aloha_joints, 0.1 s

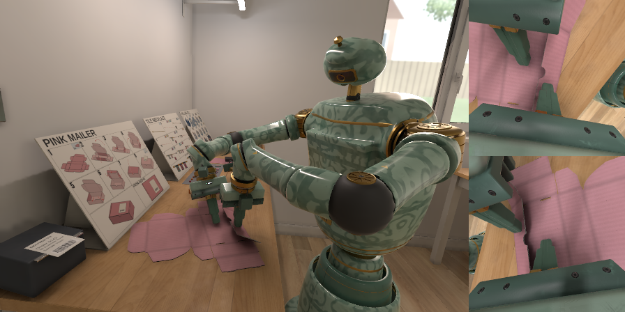R joints 83 27 -75 87 121 -87 -10, 529 -23 17, -14 50 -85, 99 4 -15, 0. L joints 93 25 -86 105 112 -96 17, 476 26 30, -1 -22 -98, -100 1 1, 0. Torso joints 204. Base. Camera 684 625 377, -29 -93 -24, -96 29 5
[1.626, 0.444, -1.494, 1.837, 1.953, -1.668, 0.301, 0.00, 1.455, 0.465, -1.311, 1.526, 2.104, -1.519, -0.168, 0.00, 0.204, 0.000, 0.000, 0.000]

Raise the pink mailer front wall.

[1.604, 0.439, -1.499, 1.819, 1.924, -1.657, 0.284, 0.00, 1.452, 0.459, -1.316, 1.515, 2.110, -1.524, -0.171, 0.00, 0.203, 0.000, 0.000, 0.000]
